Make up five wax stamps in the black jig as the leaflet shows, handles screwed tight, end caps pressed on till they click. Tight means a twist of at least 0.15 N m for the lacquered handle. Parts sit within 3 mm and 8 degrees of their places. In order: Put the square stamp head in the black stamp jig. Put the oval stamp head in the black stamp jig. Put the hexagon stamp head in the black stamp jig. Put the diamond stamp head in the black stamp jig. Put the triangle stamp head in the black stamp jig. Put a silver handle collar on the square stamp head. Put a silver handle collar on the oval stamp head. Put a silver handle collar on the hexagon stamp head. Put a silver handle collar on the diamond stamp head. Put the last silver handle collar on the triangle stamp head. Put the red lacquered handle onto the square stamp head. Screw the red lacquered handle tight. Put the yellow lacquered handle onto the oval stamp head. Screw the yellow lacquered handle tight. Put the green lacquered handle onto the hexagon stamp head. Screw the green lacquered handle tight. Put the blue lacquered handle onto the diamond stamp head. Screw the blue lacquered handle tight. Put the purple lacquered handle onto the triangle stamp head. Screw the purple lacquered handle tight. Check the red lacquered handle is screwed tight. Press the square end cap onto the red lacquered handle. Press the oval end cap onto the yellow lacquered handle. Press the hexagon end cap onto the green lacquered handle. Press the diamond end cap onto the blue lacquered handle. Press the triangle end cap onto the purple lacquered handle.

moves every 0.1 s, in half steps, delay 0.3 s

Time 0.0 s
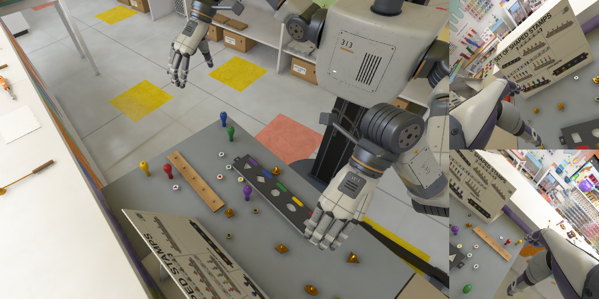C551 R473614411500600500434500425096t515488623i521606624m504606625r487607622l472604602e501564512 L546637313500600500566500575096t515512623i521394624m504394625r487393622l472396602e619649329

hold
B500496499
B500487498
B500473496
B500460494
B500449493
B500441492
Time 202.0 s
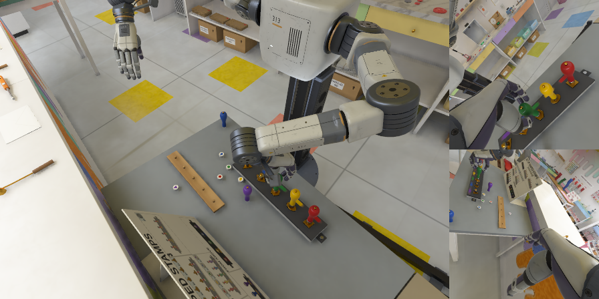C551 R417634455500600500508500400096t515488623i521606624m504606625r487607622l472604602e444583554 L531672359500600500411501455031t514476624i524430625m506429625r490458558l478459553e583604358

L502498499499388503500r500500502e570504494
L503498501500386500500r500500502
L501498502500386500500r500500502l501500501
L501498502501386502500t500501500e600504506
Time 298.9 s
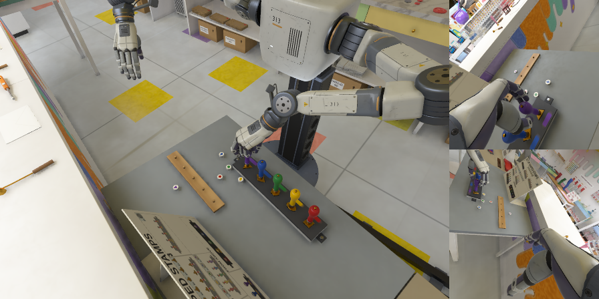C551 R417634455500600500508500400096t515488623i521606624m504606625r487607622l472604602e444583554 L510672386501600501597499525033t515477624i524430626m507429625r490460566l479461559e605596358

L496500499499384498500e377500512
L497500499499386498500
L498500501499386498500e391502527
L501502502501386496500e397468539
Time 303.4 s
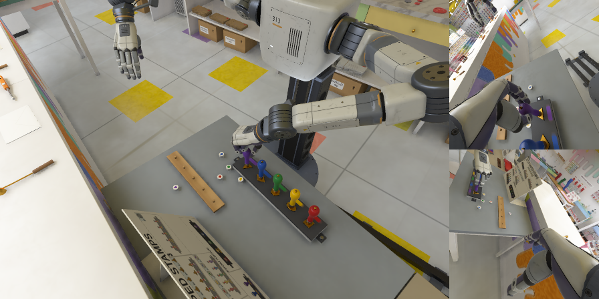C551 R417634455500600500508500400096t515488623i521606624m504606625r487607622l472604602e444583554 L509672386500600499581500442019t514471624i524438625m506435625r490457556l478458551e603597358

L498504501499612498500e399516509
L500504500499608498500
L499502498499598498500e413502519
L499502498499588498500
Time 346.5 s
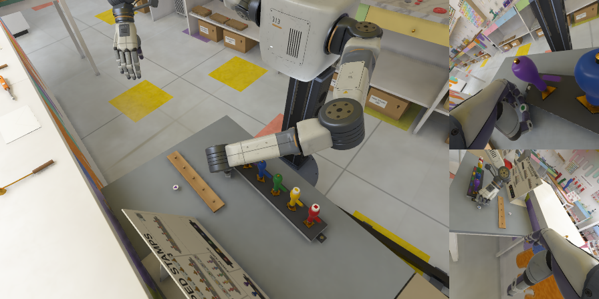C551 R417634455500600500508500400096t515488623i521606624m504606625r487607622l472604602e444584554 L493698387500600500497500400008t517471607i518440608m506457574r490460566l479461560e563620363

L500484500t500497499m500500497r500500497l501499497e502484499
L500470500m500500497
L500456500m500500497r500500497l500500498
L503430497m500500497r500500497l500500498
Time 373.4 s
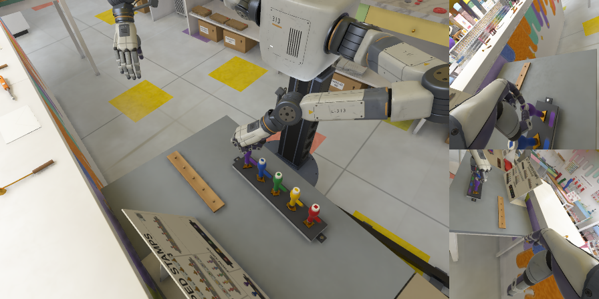C551 R417634455500600500508500400096t515488623i521606624m504606625r487607622l472604602e444584554 L509670386497600499600503490006t517468607i518439608m507455563r490457556l478458551e609596359

L500500500
hold
Li501504498
Lt500499499i500501499
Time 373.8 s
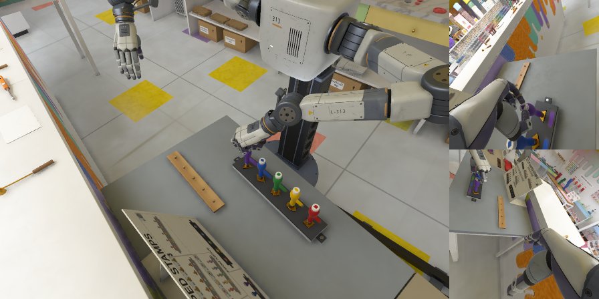C551 R417634455500600500508500400096t515488623i521606624m504606625r487607622l472604602e444584554 L509670386497600499600503491006t517468606i518439608m507455563r490457556l478458551e609597359

Lt500501500i500499500
Lt500504500i500497500
Lt500506500i500495500
Lt500509501i499492499m500501505r500500503l500501504
Lt500504500i499494499m500502507r500501504l500501503
Li499497500m500502508r500502507l501502506
L500498500m500500506r500501504l500501503
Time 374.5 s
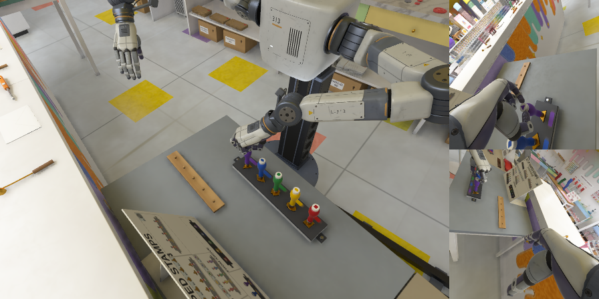C551 R417634455500600500508500400096t515488623i521606624m504606625r487607622l472604602e444584554 L509670386497600499600503490013t517473606i518435608m507455563r490457556l478458551e609597359

L500482500m499499504r500499504l500500503
L500458500i500501500m499499503r500500502l500500502
L503428497r500500502
L508406493500498500500m500500501e528466513
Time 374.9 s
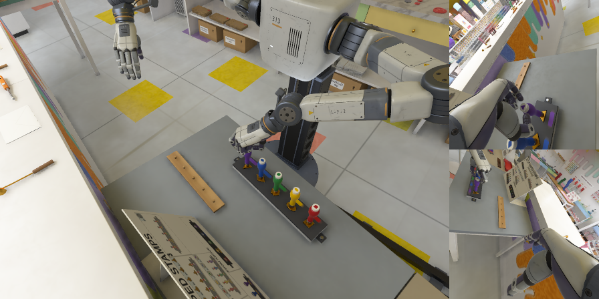C551 R417634455500600500508500400096t515488623i521606624m504606625r487607622l472604602e444584554 L509670386497600499600503490017t517476606i517430608m507457572r490459562l478460557e609596359

L520396480500492500500r500501501l501500501e543466519
L533398467502486499500r500501501e556476520
L541426460501484497500r500501501
L545452454501482497500
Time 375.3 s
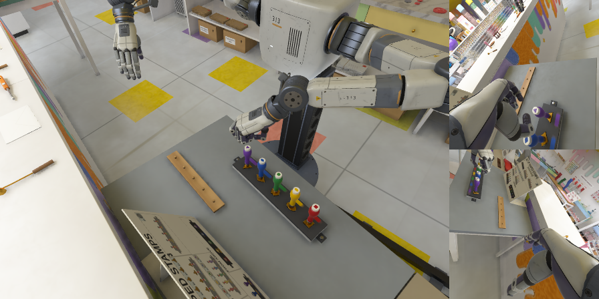C551 R417634455500600500508500400096t515488623i521606624m504606625r487607622l472604602e444583554 L510654384497600499600503492017t517476606i517431608m506457574r490459565l478461558e613592361

L546480451501482497500
L544494450501482497500
L541502455501482496500
L537504461501484496500
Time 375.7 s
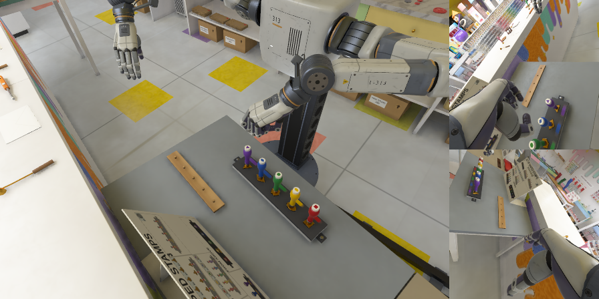C551 R417634455500600500508500400096t515488623i521606624m504606625r487607622l472604602e444583554 L519640376498600500600502504017t517476606i517431608m506457574r490460566l479460559e624590365

L525510474499490498500
L512516487
L503514497
hold
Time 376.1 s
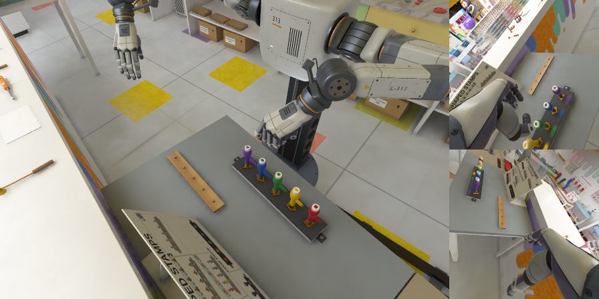C551 R417634455500600500508500400096t515488623i521606624m504606625r487607622l472604602e444583554 L527640367500600500599500516017t517476606i517431608m506457574r490460566l479460559e633595367

hold
hold
hold
hold
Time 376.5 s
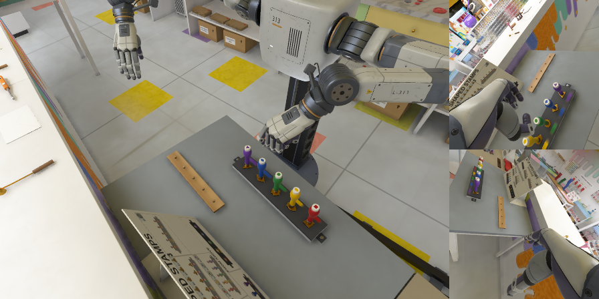C551 R417634455500600500508500400096t515488623i521606624m504606625r487607622l472604602e444583554 L528643366500600500599500517017t517476606i517431608m506457574r490460566l479460559e635597367

hold
hold
hold
hold
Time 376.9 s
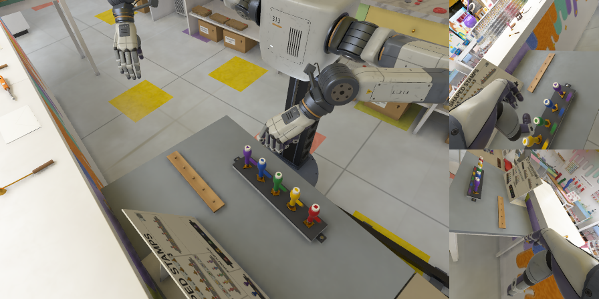C551 R417634455500600500508500400096t515488623i521606624m504606625r487607622l472604602e444583554 L528642366500600500599500517017t517476606i517431608m506457574r490460566l479460559e635597367

hold
hold
hold
hold
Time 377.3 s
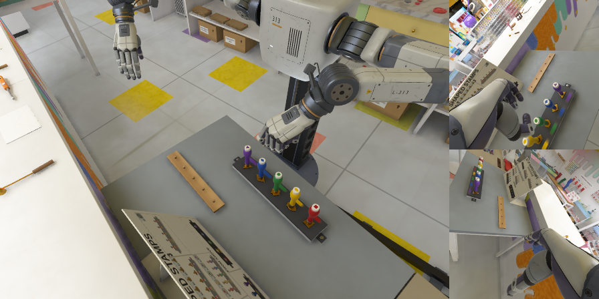C551 R417634455500600500508500400096t515488623i521606624m504606625r487607622l472604602e444583554 L528642366500600500599500517017t517476606i517431608m506457574r490460566l479460559e635597367

done
